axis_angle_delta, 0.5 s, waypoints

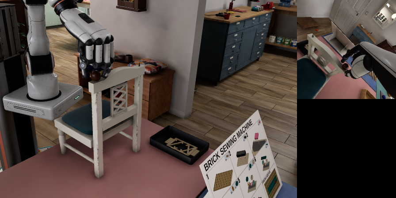R 562 -367 1147, 0 -1 -100, 99 -11 0, 9, tips 2 44 177, 41 86 179, 9 63 106, -14 58 94, -30 57 84. Base. Camera 955 -1099 1460, -26 86 -44, 95 31 5

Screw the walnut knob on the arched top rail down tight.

position: 0.0 0.0 -0.1; rotation: -0.09 -0.91 -0.41 0.5; gripper: 0.0; thumb: 0.7 0.9 0.0; index: -0.4 -0.8 -0.2; middle: 0.0 0.0 0.0; ring: 0.0 0.0 0.0; little: -0.1 0.0 -0.1
base: 0.0 0.0 0.0
